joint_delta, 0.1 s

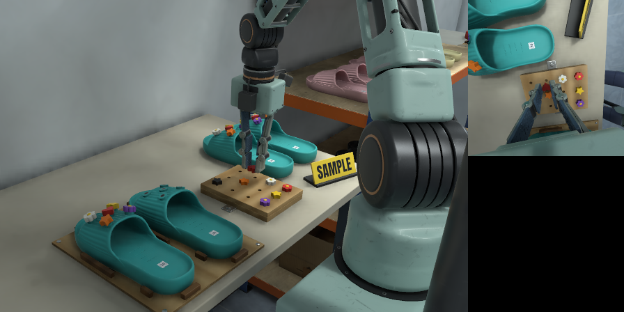R joints 42 31 15 106 -12 44 -117, 443 -242 60, 0 -1 -100, -99 -12 0, 20. Torso joints 308. Base. Camera -152 570 535, 57 -71 -42, -77 -64 5

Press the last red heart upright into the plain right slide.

R415477459495507537683480 B500500500
